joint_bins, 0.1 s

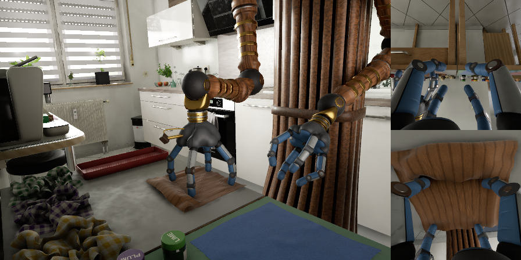R joints -72 13 51 91 -10 -98 163, 548 17 778, 0 0 -100, -80 -60 0, 165, tips 0 -92 178, 92 1 179, 0 92 179, -92 0 179. L joints -3 -50 -6 119 -33 -15 -14, 365 197 799, 82 0 -58, -41 71 -58, 70, tips 0 44 179, 45 0 179, 0 -45 179, -45 0 179. Torso joints 493. Base. Camera 1007 630 1100, -58 -79 -22, -80 60 -5

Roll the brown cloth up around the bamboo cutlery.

126 126 128 130 130 127 131 215 128 128 128 129 127 127 128 128 128 128 128 128 128 128 128 128 128 128 128 91 128 128 128 128 128 128 128 128 128 128 128 128 128 128 128 128
